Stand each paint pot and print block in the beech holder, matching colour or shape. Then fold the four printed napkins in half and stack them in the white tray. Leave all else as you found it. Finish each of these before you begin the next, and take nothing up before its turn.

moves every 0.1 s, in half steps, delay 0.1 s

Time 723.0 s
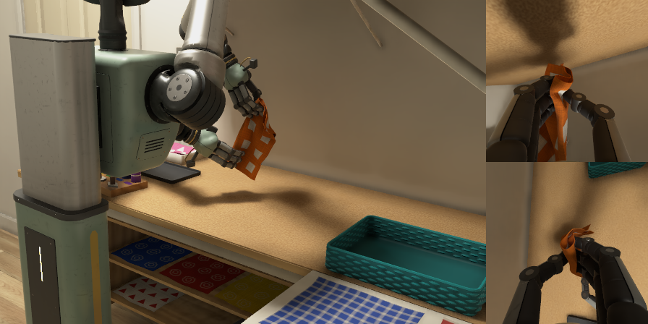C516 R513578657557581486448522418000t500497641i523513647m500512649r477514647e483486599 L498618664581549532475480595000t500503641i523488646m500487650r477487647e389558702

R500508500505500503500 L489496510506506511500
R500512500507500505500 L484496516508510515500
R498514500511500506500 L481494523509512519500
R498516502511500508500 L479494525509512521500
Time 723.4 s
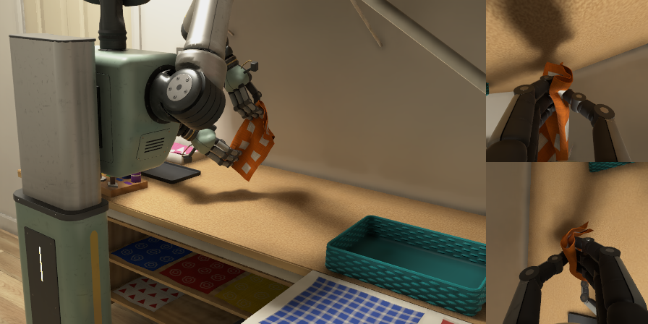C516 R513580658554583489447524418000t500497641i523513647m500512649r477514647e486486599 L495618667579554529482475595000t500503641i523488646m500487650r477487647e387555702

R500516502511498508500 L479494525509512523500
R499516504511498508500 L482492527509512523500
R499516504511500508500 L482490527509512523500
R501516504511500508500 L482488527509512521500
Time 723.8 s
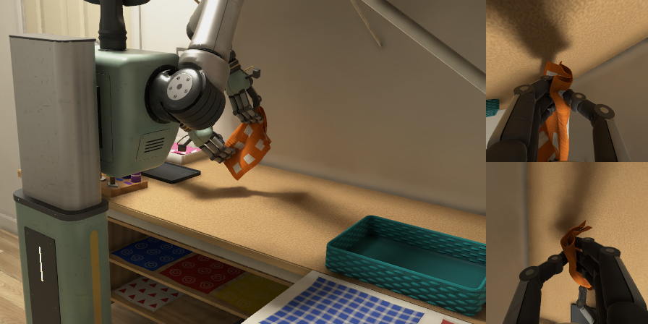C516 R512584659549587497446527420000t500497641i523513647m500512649r477514647e493486597 L490616673571565526496466594000t500503641i523488646m500487650r477487647e384546702

R503516504511500508500 L482486529509514521500
R501516506511500508500 L484486529509514523500
R503514508511498508500 L486484528509512523500
R503516508511498508500 L488484528509512521500
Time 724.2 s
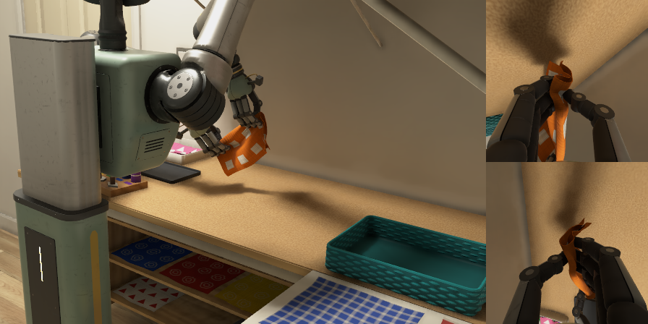C516 R512588661543590504445530422000t500497641i523513647m500512649r477514647e500487595 L486614680562575524512461591000t500503641i523488646m500487650r477487647e381539702

R505516507511500506500 L492482527511512521500
R505516509509500507500 L494480525511512523500
R505516509509500509500 L494480525509514523500
R505518509511498508500 L496480527509514523500e519464489
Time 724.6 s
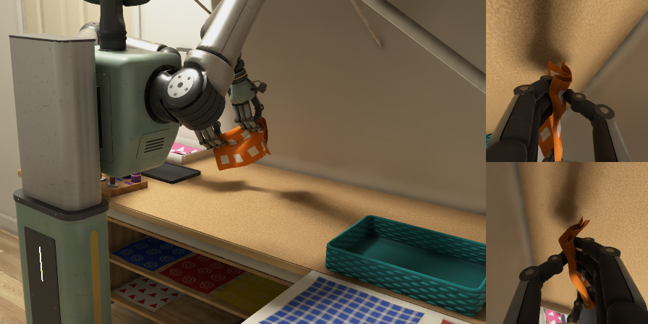C516 R513592664538592511443532424000t500497641i523513647m500512649r477514647e507488594 L484610686552582524527458586000t500503641i523488646m500487650r477487647e382532700

R507516509511498506500 L498480527509512521500
R508516511511500508500 L501480524509512521500
R508516513511500508500 L503480524509512521500
R508516515511500508500 L505482523509512521500
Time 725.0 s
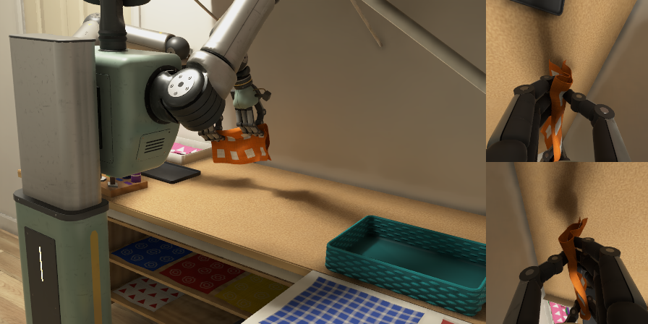C516 R514596667532593519441535427000t500497641i523513647m500512649r477514647e513491592 L483606693540588524543458580000t500503641i523488646m500487650r477487647e386525698

R508516515511500506500 L505482523511512521500
R508516513511498506500e536528499 L505484521511512521500
R508514511509498507500e538530499 L505486518509510519500
R507510507507500505500e526522500 L504488514506508513500
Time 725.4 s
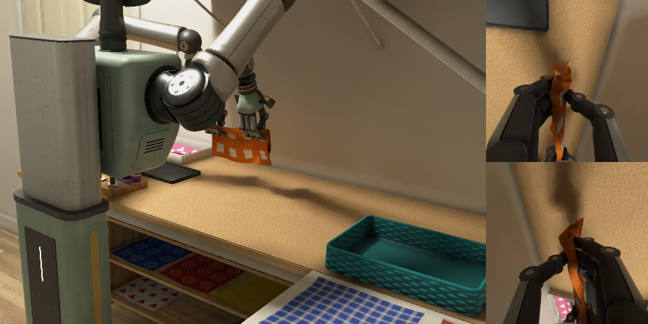C516 R516600671526593526440537429000t500497641i523513647m500512649r477514647e520495591 L484603698529592527556461573000t500503641i523488646m500487650r477487647e394520695

R505504503505500503500 L503492508503506508500
R498502502 L498496502503502504500
hold
hold
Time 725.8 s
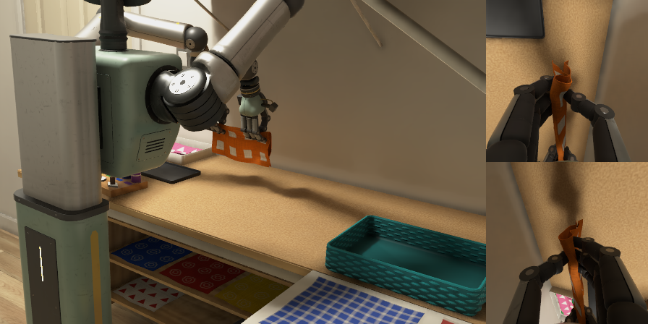C516 R517601672524593529439537430000t500497641i523513647m500512649r477514647e524498591 L485602700524593529561462570000t500503641i523488646m500487650r477487647e398518694

L500498498
hold
hold
hold
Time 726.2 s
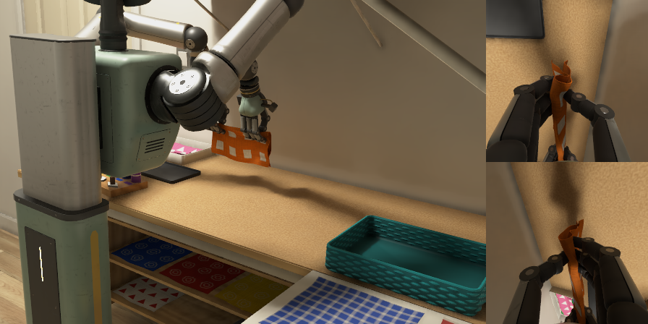C516 R517601672524593529439538430000t500497641i523513647m500512649r477514647e524498591 L485602700524593529561462570000t500503641i523488646m500487650r477487647e398518694

hold
hold
L498498498
R498498498
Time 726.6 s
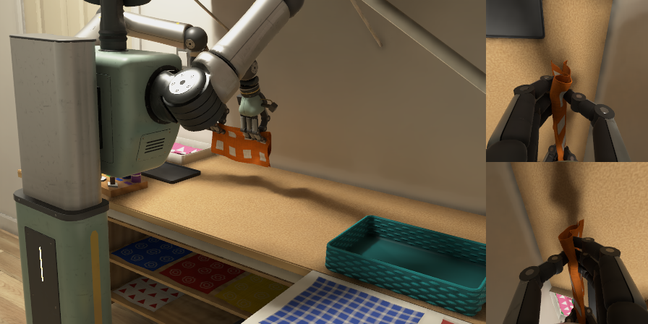C516 R517601672524593529439538430000t500497641i523513647m500512649r477514647e524498591 L485602700525593529561462570000t500503641i523488646m500487650r477487647e398518694

hold
hold
R500498498
L500498498
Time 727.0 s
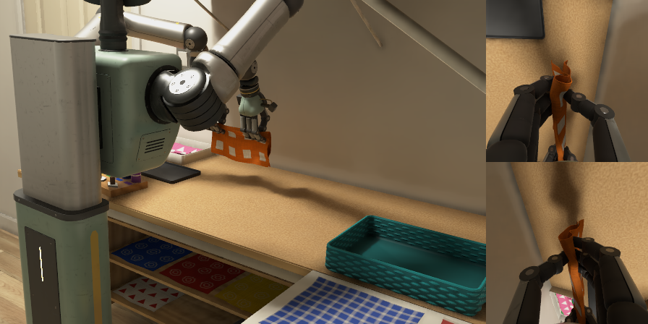C516 R516601673524593529439538430000t500497641i523513647m500512649r477514647e524498591 L484602700525593529561462570000t500503641i523488646m500487650r477487647e398518694

Li500496500r500496500
hold
Li500496500r500496500
Li500495500r500496500
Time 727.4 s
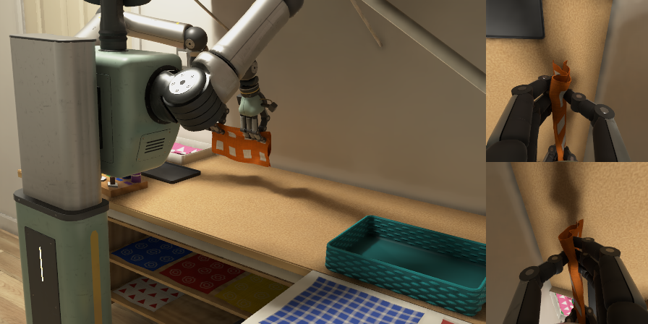C516 R516601673524593529439538430000t500497641i523513647m500512649r477514647e524498591 L485602700525593529561462570000t500503641i523484646m500487650r477484647e398518694

Li500495500
Li500495500
hold
Lr500499500
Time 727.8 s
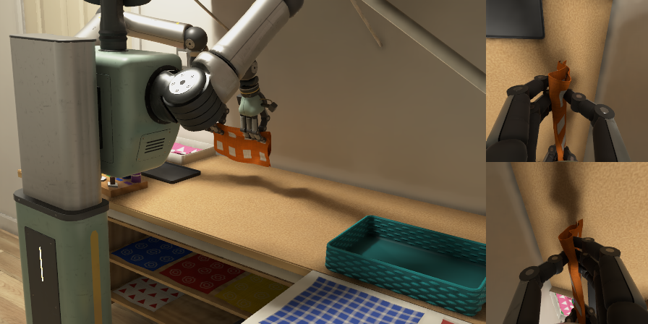C516 R516601673524593529439538430000t500497641i523513647m500512649r477514647e524498591 L485602700525593529561462570000t500503641i523479646m500487650r477481647e398518694

hold
hold
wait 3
B500502500
B501507501
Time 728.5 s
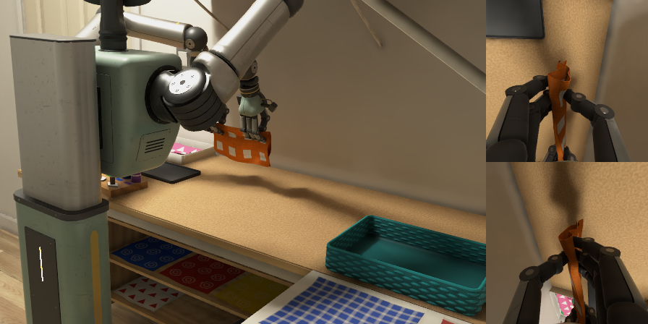C516 R516601673524593529439538430000t500497641i523513647m500512649r477514647e524498591 L484602700525593529561462570000t500503641i523478646m500487650r477480647e398518694

B503517503
B505528504
B506538506
B507546507
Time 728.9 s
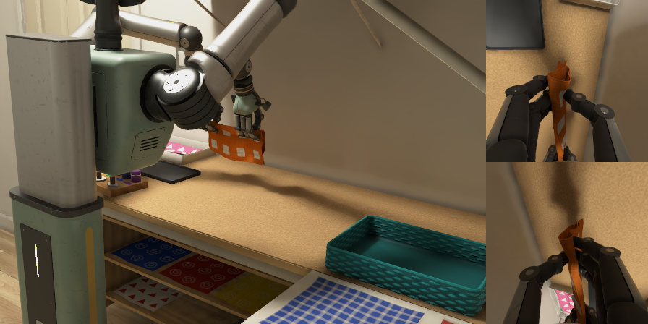C516 R510601679524593529440538430000t500497641i523513647m500512649r477514647e519498597 L478602707524593529560462570000t500503641i523478646m500487650r477480647e392518699

B508553508
B509559509
B509563510
B509565510
